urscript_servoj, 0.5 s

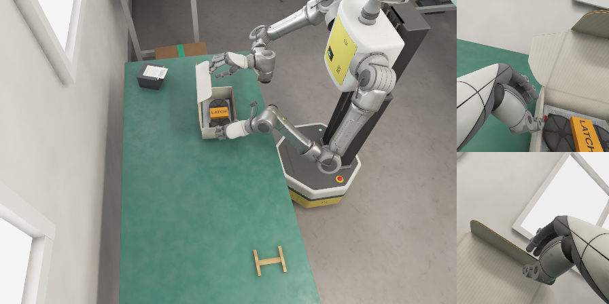R joints 45 27 -61 116 -35 -88 76, 657 -40 277, 79 -4 -61, 61 -4 79, 26, tips 15 32 134, 26 73 136, 7 74 136, -11 72 131. L joints 17 22 -22 118 16 -68 75, 647 138 115, 26 -66 -70, -93 -37 1, 37, tips 14 -22 135, 25 -75 135, 7 -76 135, -11 -76 131. Torso joints 693. Base. Camera 785 1025 1296, -10 -53 -84, -99 16 1
servoj([0.7881, 0.4715, -1.0677, 2.0234, -0.6054, -1.5284, 1.3310]) # right
rq_move(191) # right
set_thumb([0.015, 0.032, 0.134]) # right
set_index([0.026, 0.073, 0.136]) # right
set_middle([0.007, 0.074, 0.136]) # right
set_ring([-0.011, 0.072, 0.131]) # right
servoj([0.2884, 0.3780, -0.3754, 2.0618, 0.2740, -1.1836, 1.3134]) # left
rq_move(164) # left
set_thumb([0.014, -0.022, 0.135]) # left
set_index([0.025, -0.075, 0.135]) # left
set_middle([0.007, -0.076, 0.135]) # left
set_ring([-0.011, -0.076, 0.131]) # left
set_torso([0.693])
set_base([0.000, 0.000, 0.0000])

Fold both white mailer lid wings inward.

servoj([0.5674, 0.6814, -0.7811, 2.2790, -0.2816, -1.3669, 1.4932]) # right
rq_move(173) # right
set_thumb([0.015, 0.027, 0.134]) # right
set_index([0.025, 0.076, 0.136]) # right
set_middle([0.006, 0.076, 0.136]) # right
set_ring([-0.011, 0.076, 0.131]) # right
servoj([0.3744, 0.4834, -0.1998, 1.9688, 0.6101, -1.0564, 1.2320]) # left
rq_move(172) # left
set_thumb([0.014, -0.025, 0.134]) # left
set_base([0.000, 0.000, 0.0004])
